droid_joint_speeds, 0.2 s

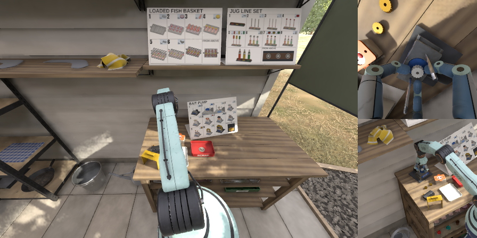R joints 82 60 57 10 63 -9, 64 -661 69, 0 1 -100, 21 -98 -1, 33, tips 0 -24 133, 21 12 132, -21 13 132. Torso joints 256. Base. Head -90 38. Camera -26 124 718, 0 -79 -61, -100 0 0

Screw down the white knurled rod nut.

[-0.02, 0.12, -0.26, -0.02, 0.13, 0.03, 0.77, 0.000, 0.000, 0.000, 0.000, 0.000, 0.000, 0.000, 0.000, 0.000, 0.000, 0.000, 0.000, 0.00, 0.00, 0.00]
